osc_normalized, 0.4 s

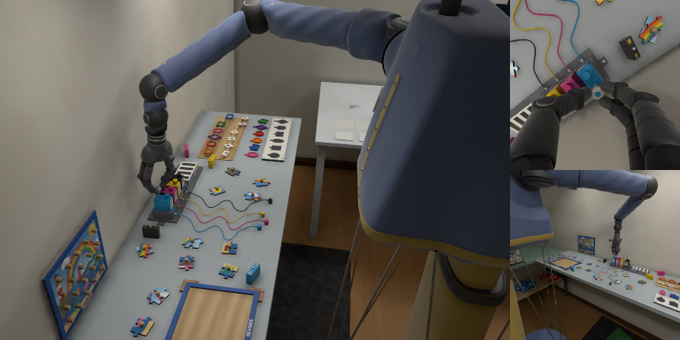R 814 -261 931, 6 2 -100, 62 78 5, 12, tips 0 -16 176, 15 18 178, -15 18 178. Base. Camera 265 1012 1842, 14 -84 -53, -99 -17 1

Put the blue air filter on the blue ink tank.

[-0.001, -0.007, -0.064, 0.014, 0.011, 0.000, 1.00, 0.000, 0.000, 0.000, 0.000, 0.000, 0.000, 0.000, 0.000, 0.000, 0.000, 0.000, 0.000]
